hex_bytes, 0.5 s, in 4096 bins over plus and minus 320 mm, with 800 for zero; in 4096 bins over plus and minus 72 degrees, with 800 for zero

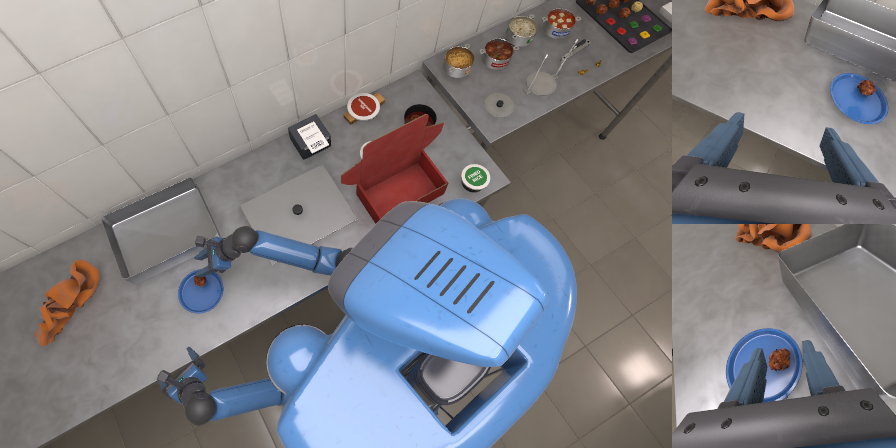R -455 1389 446, -74 65 -14, -18 1 98, 45. L -489 1388 146, -55 64 54, 70 0 72, 94. Base. Camera 1496, -2 92 39, 100 2 0

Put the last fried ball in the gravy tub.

7F17988527F080F7F4855800800800800800800000800800800
